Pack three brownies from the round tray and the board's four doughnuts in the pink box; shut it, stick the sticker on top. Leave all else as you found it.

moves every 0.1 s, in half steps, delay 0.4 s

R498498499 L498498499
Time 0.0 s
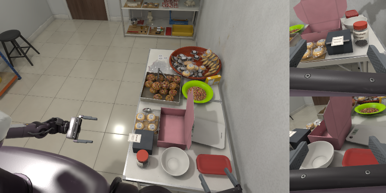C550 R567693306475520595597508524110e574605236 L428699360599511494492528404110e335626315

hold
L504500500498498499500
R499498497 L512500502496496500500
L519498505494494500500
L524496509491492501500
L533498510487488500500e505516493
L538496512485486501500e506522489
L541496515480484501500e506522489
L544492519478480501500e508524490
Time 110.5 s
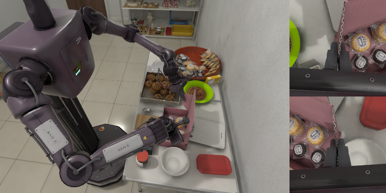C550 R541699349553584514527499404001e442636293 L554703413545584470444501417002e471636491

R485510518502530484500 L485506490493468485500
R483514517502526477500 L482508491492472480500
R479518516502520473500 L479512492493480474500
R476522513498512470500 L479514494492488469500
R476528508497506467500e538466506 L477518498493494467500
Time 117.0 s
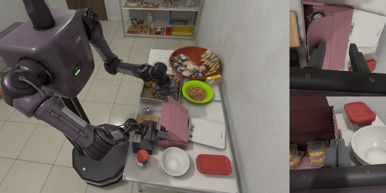C550 R527714357595527483482502402001e455640314 L532687399535593494592464486041e444667453

L502520501500502500500
L497510501
hold
hold
hold
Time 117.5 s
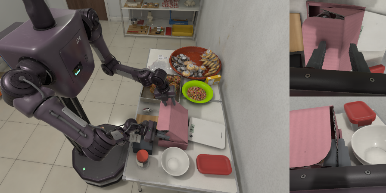C550 R527714357595527483482502402001e455640314 L530697399533594495593467486041e441668452

R498498499500500500518
hold
hold
hold
hold
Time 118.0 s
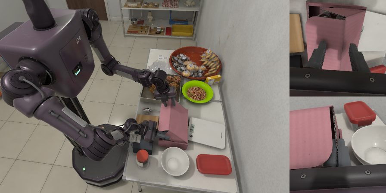C550 R527714357595527483482502402001e455640314 L530698399532594494593467485041e440668452

hold
R495498502
R476492506e494506498
R459486508e490512498
R460488504e489512496
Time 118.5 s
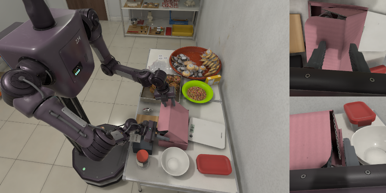C550 R527714357595527483482502402019e455640314 L530699399532594494593467485042e440668452

R471490498e491508497
R476490495e491506495
R478492496e491506495
R473498509503500503500e459530483
R472496511e409562464
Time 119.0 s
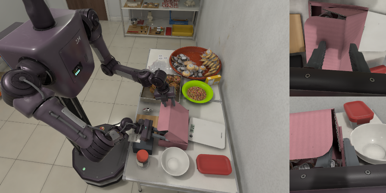C550 R521712358595528483482502402019e453642313 L530699399532595494593467485042e440668452

R472484479501500498503e386558450
R461470445503502497500e398526435
R453470448511502500505e418502438 L501504498
R456482475518502502500e439500458 L504514500499500497500
R461492496525504503500e451502476 L504524500499500491500
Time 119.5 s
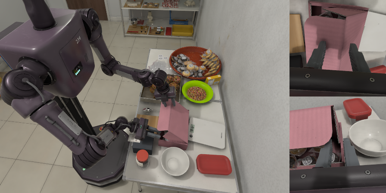C550 R514710359594530484482503402019e443649309 L530699399532595494593467485042e440668452

R460496509528506504500e454504485 L504534501497498484500
R457496512532506505505e452504486 L502538501497500480500
R455498511533506508500e451502484 L497538501496500475500
R458498510533506508500e457498484 L493534502495500473500
R457498512532506505500 L491532501494500475500
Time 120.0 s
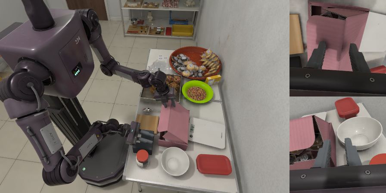C550 R503705350593533485479516403024e421652296 L531701399534594494592465485042e439668452

R457498512532506505504 L489532500496500475500
R459498513531506507500 L489532502496500475500
R459498513533506508500 L490530503496500475500
R457496512534504506500 L490526503497500480500
R457496512532504505505 L495518502497500484500
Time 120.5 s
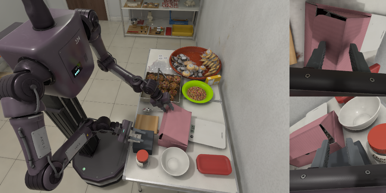C550 R491705353590543492472543414029e409652291 L530711399554584491583446487042e432668462

R457498512531506507500 L497508501
R459498513533506508500
R459502513533506508500
R462506511534506506500
R466510511536506507500
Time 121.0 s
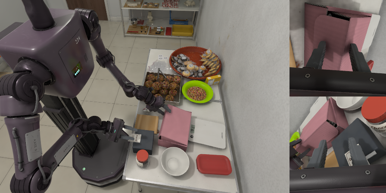C550 R480704356587550502464565433038e402648286 L527718400569571489570430489042e429667470

R471512510535506509500
R475514510531504507500e499482487
R479516509530504507500
R483520506530506507500
R483522506531506507500
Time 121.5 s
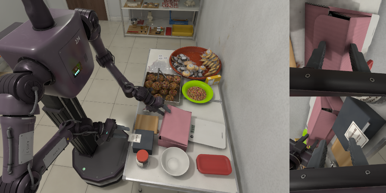C550 R470705359583554514455580460038e397642281 L527719400570571489570429489042e429667470

R485524507532504505500
R487524506530504505500
R490522505526504505500
R492514504518504504500
R495506502508502503500
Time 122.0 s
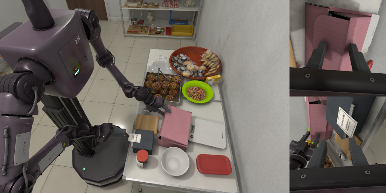C550 R464710361581553526448584488038e396639279 L527719400570571489570429489042e429667470

hold
hold
hold
hold
R499498502
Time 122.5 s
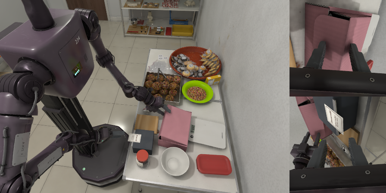C550 R462715362580551533445583506038e395638278 L527719400570571489570429489042e429667470

R499498504
hold
hold
hold
L500494500499504502500
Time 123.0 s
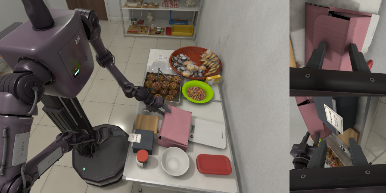C550 R462715362579551533444583506038e395638278 L527719400570571489570429489042e429667470

L502488501500510506500
L502482501503512510500
L502478501502510511500
L504478501501506513500
L504478500503502514500
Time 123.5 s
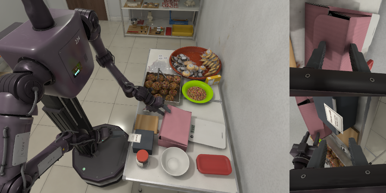C550 R462715362579551533444583506038e395638278 L527718400569571488570430488042e429667470

L509478499504502512500
L510478497504500512500
L511480498503500514500
L511482498503500514500
L514488497504500512500
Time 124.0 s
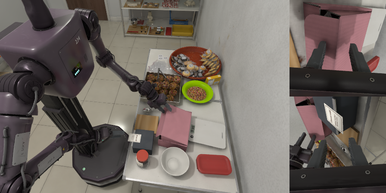C550 R462715362579551533444583506038e395638278 L528714400560578485576438481042e430667469

L518492496503500510500
L518498496500500506500
L517500495
L510502497500500500500
L504500500
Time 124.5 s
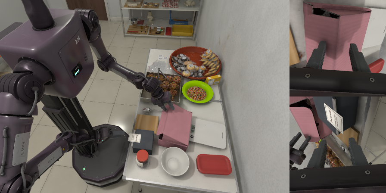C550 R462715362579551533444583506038e395638278 L531709399549587488584450479042e433668461

hold
hold
hold
hold
hold
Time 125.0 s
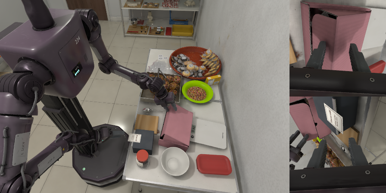C550 R462715362579551533444583506038e395638278 L534709398545588489586453478042e436669457

L499504502498502495500
L497508503497502490500
L497510503496502488500
L497514503497502486500
L497516503497500486500
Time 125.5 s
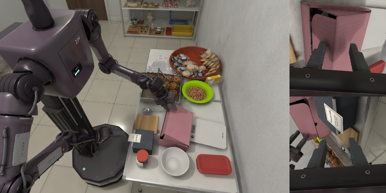C550 R462715362579551533444583506038e395638278 L534709398545588488586453478042e436669457

L495518502497500486500
L495518502497500486500
L495516502497500486500
L497516503496500488500
L497518503496500488500
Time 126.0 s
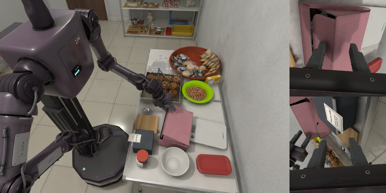C550 R462715362579551533444583506038e395638278 L533712399554583485580444479042e433668463

L497514503498500489500
L497510501499500491500
hold
L500502500499500497500
hold
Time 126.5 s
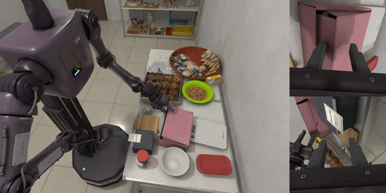C550 R462715362579551533444583506038e395638278 L531716399563576483573435481042e430667468

hold
R509504499 L498498506497504508500
R518510498 L495494509496506518500
R524516498 L493492512495508526500
R529520498 L490492515493510530500
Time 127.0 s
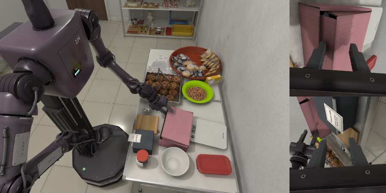C550 R462715362579551533444583506038e395638278 L531718399566573482571432481042e430667470

R529520498 L488496521493510530500
R529518498 L486506520493510525500
R525516496 L488520515492508516500
R520512499500498500497 L490532511493506508500
R510506502 L493532508
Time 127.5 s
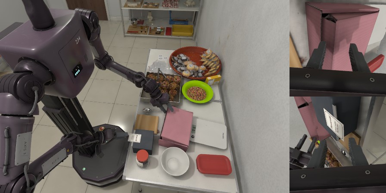C550 R467719361579551533444583506038e397640279 L530716401551583476580444479042e426668464

R502502501500500500500 L493528506
R497500501500500500497 L497516503
hold
R497498501500500500497
hold
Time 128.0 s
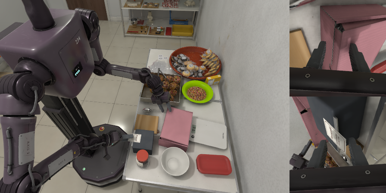C550 R473723361579551534444583506036e400642281 L528722405538587468586454477042e424670454

R500500500500500500497
hold
R499498502500500500497
R497498501
R497498501498500499497
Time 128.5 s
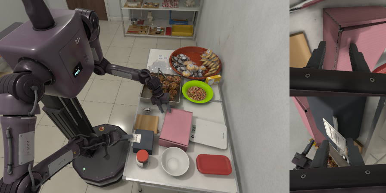C550 R473723361579551534444583506030e400642281 L527724405538587468586454477042e424670455

hold
R499500502500500500497
hold
R499498502500500500497
hold
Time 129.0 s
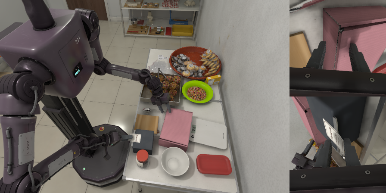C550 R473723361579551534444583506021e400642281 L527724405538587468586454477042e424670455

R498500499500500500497
R498500499
R497498501500500500497 L498500499
R499498502
R499500502500500500497
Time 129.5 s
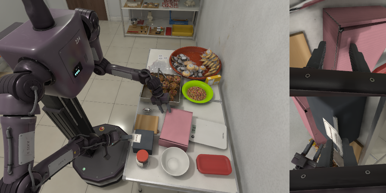C550 R473723361579551534444583506015e400642281 L527724405538587468586454477042e424670455

hold
R497498501500500500497
hold
L499500502
L499504502
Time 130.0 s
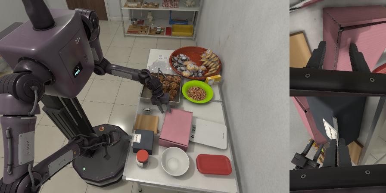C550 R473723361579551534444583506003e400642281 L527724405538587468586454477042e425670455

L499508502
L499510502
L499512502
L499512502
L498510499
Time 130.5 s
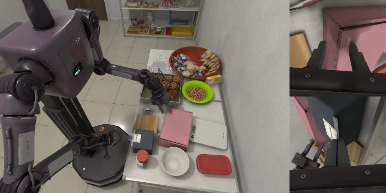C550 R473723361579551534444583506000e400642281 L527725405538587468586454477042e425670455

L497498501
hold
R502498501
hold
R499498502
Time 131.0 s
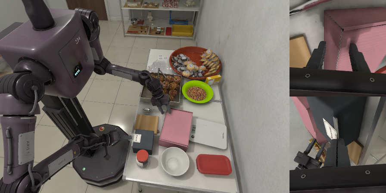C550 R473723361579551534444583506000e400642281 L528727405538587468586454477042e425670456

hold
R499494502 L498500499
R501480503
R510464502 L498502499
R524446505 L497504501
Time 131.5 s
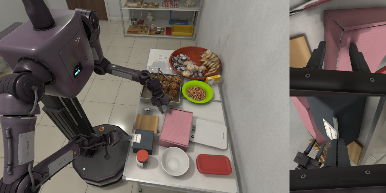C550 R473723361579551534444583506000e400642281 L527727405538587468586454477042e425670456

R544434508
R566440518500502500500 L497504501
R582456526501504503500
R593476532500506504500
R598492536500508506500e566532535
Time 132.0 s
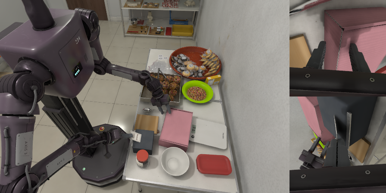C550 R475717361579551534444583506000e400639278 L527727405538587468586454477042e425670456

R601498539502510507500e571534543
R601500539502510505500e569534551
R598502540500510506500
R599502539500508506500
R598504536502508507500
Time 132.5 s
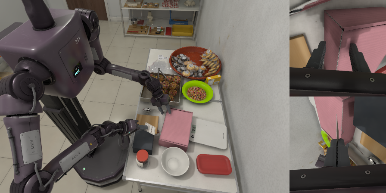C550 R499706368579553531442581509000e412642282 L527727405538587468585454477042e425670456

R588514528502508505500
R566532512
R541538498
R517524495
hold
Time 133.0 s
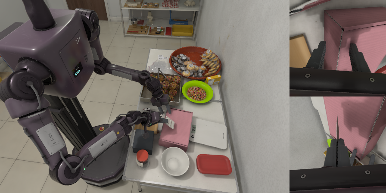C550 R528707379578558524438577515000e430651298 L527727405538587468585454477042e425670456

hold
hold
R498500499
hold
R499500497
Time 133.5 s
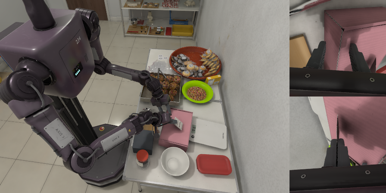C550 R538713380578558523438577517000e435653306 L527727405538587468585454477042e425670456

hold
hold
hold
R495508502
R490516503
R489524502
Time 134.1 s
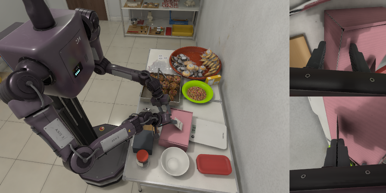C550 R538714380578558523438577517000e435652306 L527727405538587468585454477042e425670456

R489526502
R490524503
R493518502500500500510
R496506500500500500509
hold
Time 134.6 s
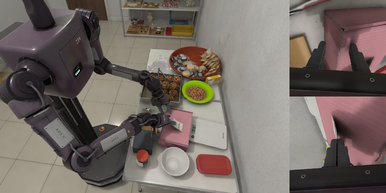C550 R537717380578558523438577517000e435653307 L527727405538587468585454477042e425670456

hold
R496496500
R489488502
R481482506
R481478506
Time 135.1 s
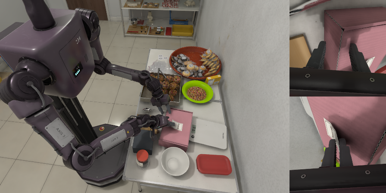C550 R535721380578558523438576517010e434654308 L527727405538587468585454477042e425670456

R489476502e502492488
R518480496
R549488488
R561498484
R557508485
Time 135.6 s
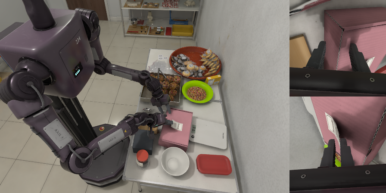C550 R532718381578558523438576517008e432654306 L527727405538587468585454477042e425670456

R545518487
R531526490
R517524495
R503516499
R491506501
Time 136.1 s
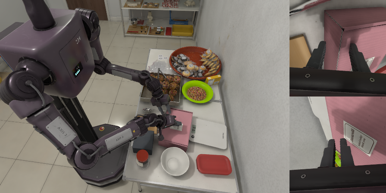C550 R545717378578558523438577517008e438652309 L527727405538587468585454477042e425670456

R482502502
R473502505
R467502507
R465502508
R464502510499500502500
